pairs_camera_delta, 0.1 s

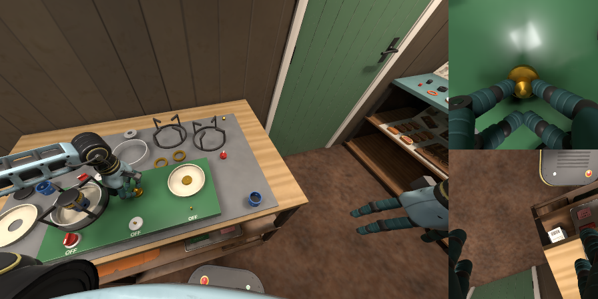R 371 168 368, 0 64 77, -99 -9 7, 112, tips 19 -66 131, 19 66 131, -19 66 131, -19 -66 131. L -332 138 587, 1 63 77, -24 75 -62, 13, tips 19 14 131, 19 -15 130, -19 -7 128, -19 7 128. Base. Camera 611, 0 -64 -77

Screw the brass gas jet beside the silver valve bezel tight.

R: position x=+0 y=+0 z=+0 rotation rx=+0.0 ry=+0.0 rz=+0.0 index index_x=+0 index_y=+0 index_z=+0 middle middle_x=+0 middle_y=+0 middle_z=+0 ring ring_x=+0 ring_y=+0 ring_z=+0 | L: position x=+1 y=-1 z=+1 rotation rx=+0.3 ry=+3.8 rz=+5.4 grip=-13 thumb thumb_x=+0 thumb_y=-6 thumb_z=-2 index index_x=+1 index_y=+9 index_z=-3 middle middle_x=+0 middle_y=+1 middle_z=-1 ring ring_x=+0 ring_y=-1 ring_z=+0 | base forward=+0 left=+0 turn_left=+0.0
